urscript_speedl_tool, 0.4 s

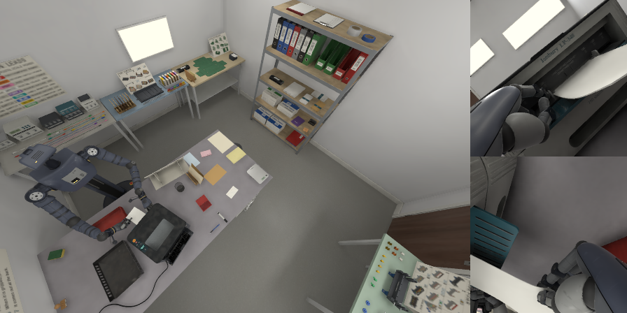R -872 1592 220, 61 3 79, -10 99 4, 0, tips 14 38 125, 21 49 125, 3 49 126, -13 47 122, -28 49 110. L -724 1619 300, 37 82 -44, -52 58 63, 0, tips 32 -78 94, 28 -110 121, 5 -40 64, -10 -37 59, -22 -37 55. Base. Camera 1700, 5 86 50, 100 -6 0

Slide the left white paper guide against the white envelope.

speedl(in_tool([0.000, 0.000, 0.000, 0.00, 0.00, 0.00]), a=5) # right
rq_move(255) # right
set_thumb([0.000, 0.000, 0.000]) # right
set_index([0.000, 0.000, 0.000]) # right
set_middle([0.000, 0.000, 0.000]) # right
set_ring([0.000, 0.000, 0.000]) # right
set_little([0.000, 0.000, 0.000]) # right
speedl(in_tool([-0.014, 0.010, -0.040, 0.00, 0.06, 0.08]), a=5) # left
rq_move(255) # left
set_thumb([0.000, 0.000, 0.000]) # left
set_index([0.000, 0.000, 0.000]) # left
set_middle([0.000, 0.000, 0.000]) # left
set_ring([0.000, 0.000, 0.000]) # left
set_little([0.000, 0.000, 0.000]) # left
set_base([0.000, 0.000, 0.000])
